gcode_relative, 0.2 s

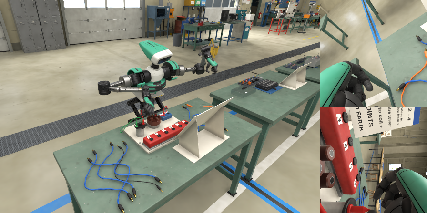R 489 -391 156, 25 -71 -66, 97 15 20, 9, tips 18 30 106, 18 64 108, 6 43 73, -10 40 64, -21 40 56. L 466 330 325, 0 -1 -100, -99 -14 1, 16, tips 18 -25 106, 17 -68 108, 6 -44 74, -10 -40 66, -21 -39 60. Base. Camera 1496 -1105 917, -67 56 -48, 63 78 4

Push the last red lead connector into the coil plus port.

T1 G91 G1 X-0.9 Y3.9 Z36.4 A5.7 B-1.2 C-9.6 S11.6
T1 M100 (ring) 0.1 -0.3 1.3
T1 M100 (little) -0.4 -0.2 1.9
T2 G91 G1 X0.0 Y0.0 Z0.0 A0.0 B0.0 C0.0 S15.9
